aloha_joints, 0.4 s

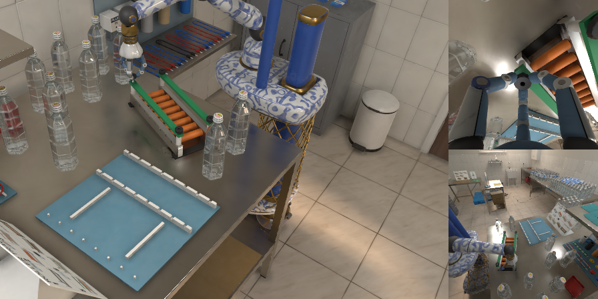R joints -48 50 26 60 -17 74 -111, 337 524 146, -5 3 -100, -100 -3 5, 22, tips 0 -20 145, 17 10 145, -16 9 144. Torso joints 582. Base. Camera -821 1691 1200, 38 -65 -66, -82 -57 9
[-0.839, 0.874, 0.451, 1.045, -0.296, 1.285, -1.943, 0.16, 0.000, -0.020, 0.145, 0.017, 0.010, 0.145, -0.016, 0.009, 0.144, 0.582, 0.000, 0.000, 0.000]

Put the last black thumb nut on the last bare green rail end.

[-0.843, 0.885, 0.449, 1.052, -0.299, 1.267, -1.938, 0.05, 0.000, -0.001, 0.135, -0.006, -0.004, 0.131, 0.006, -0.004, 0.130, 0.582, 0.000, 0.000, 0.000]
